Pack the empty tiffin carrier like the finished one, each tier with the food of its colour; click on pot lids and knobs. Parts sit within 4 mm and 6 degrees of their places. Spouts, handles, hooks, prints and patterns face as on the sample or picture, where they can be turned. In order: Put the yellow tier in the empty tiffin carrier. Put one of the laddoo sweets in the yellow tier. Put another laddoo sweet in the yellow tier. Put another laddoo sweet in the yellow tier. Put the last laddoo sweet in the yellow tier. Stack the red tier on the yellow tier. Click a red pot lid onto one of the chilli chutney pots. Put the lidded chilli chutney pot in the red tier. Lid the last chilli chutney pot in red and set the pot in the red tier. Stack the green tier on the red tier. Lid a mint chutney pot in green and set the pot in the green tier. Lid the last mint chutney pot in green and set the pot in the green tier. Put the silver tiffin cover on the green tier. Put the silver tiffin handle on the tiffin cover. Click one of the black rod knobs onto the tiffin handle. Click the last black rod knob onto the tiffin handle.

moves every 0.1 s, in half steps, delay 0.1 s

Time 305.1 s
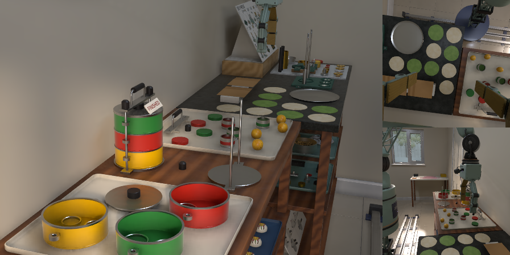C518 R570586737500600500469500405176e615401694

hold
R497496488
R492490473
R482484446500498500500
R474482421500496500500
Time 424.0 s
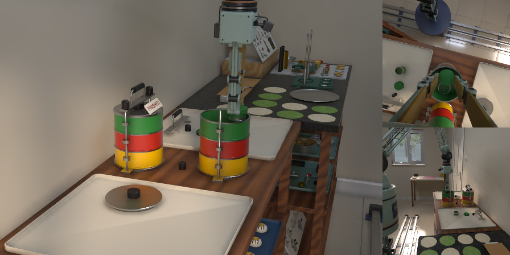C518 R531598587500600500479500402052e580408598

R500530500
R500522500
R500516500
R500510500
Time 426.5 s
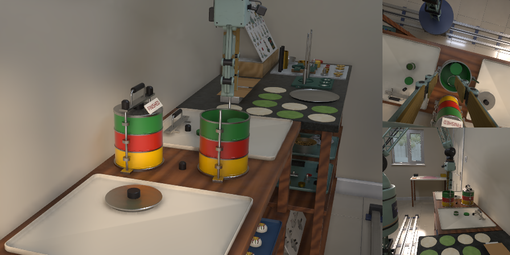C518 R527587601500600499479499402059e587401608

R470530603502502501508
R474544598
R476550594
R479558591
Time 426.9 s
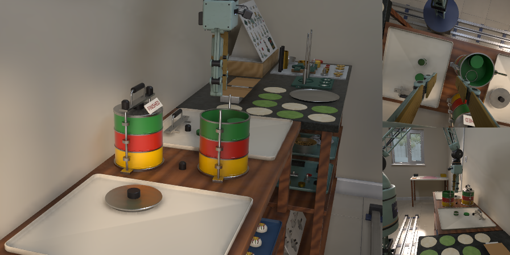C518 R520595625500600499478499402067e578408625

R480562590
R483566589
R484570585
R487574579504502502500
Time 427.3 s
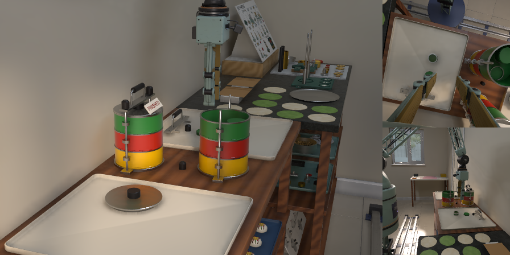C518 R516608643501600498478499402067e568418638

R488578576
R489580569
R493574560
R497560542
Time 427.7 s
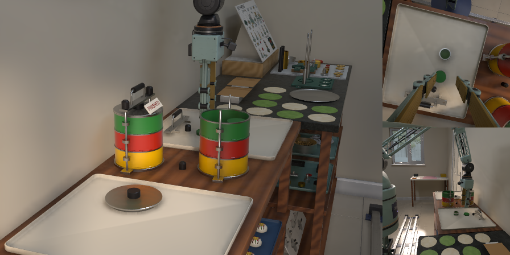C518 R514624658501600499477499403067e559431649

R498542525
R500522511
hold
hold
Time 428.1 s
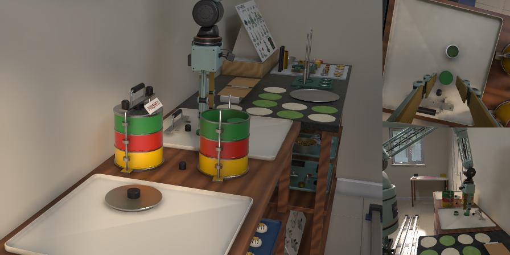C518 R514630661500600499477500403067e557436652

hold
hold
hold
hold
R498516499
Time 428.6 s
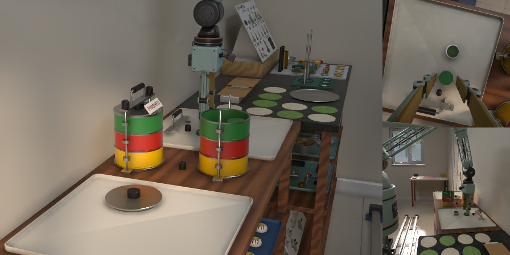C518 R514630661500600500477500403067e557436652

R501532498
R500540500
R500532500
R500518500
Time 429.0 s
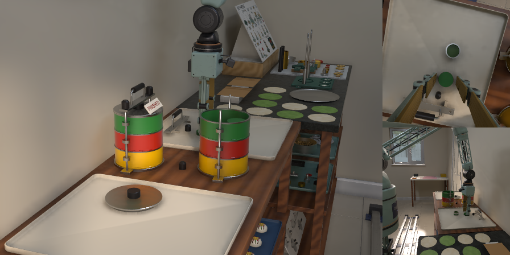C518 R514636661500600500477500403067e553441652

R500508500
hold
R500500500500500500477
hold
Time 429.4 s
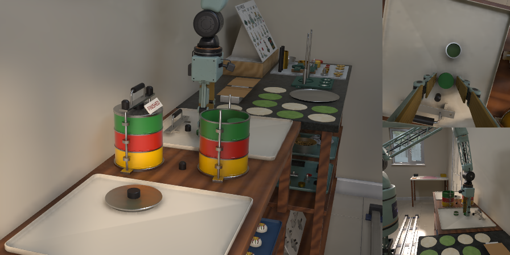C518 R514638661500600500477500403067e553442652

hold
hold
hold
hold
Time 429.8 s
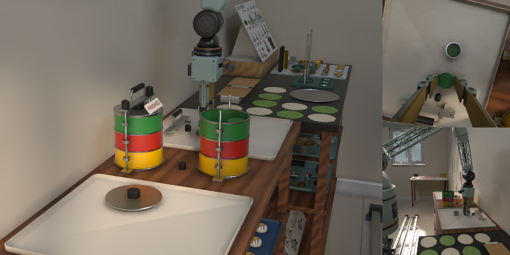C518 R514638661500600500477500403052e553442652

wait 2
R505482498
R515464496
R535446489
R555442485
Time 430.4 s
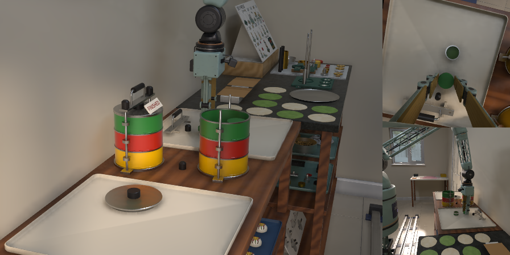C518 R517631660499600500477500403052e557436651

R566438479
R564442480
R549462482
R532480488
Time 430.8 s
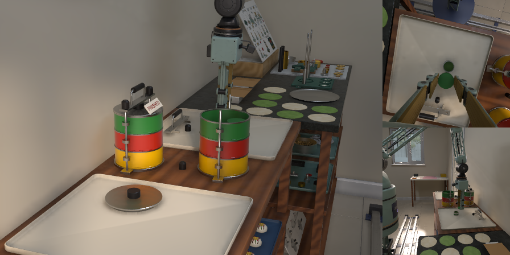C518 R530620656498600501477500403052e566423648

R514496493
R505500498
hold
hold
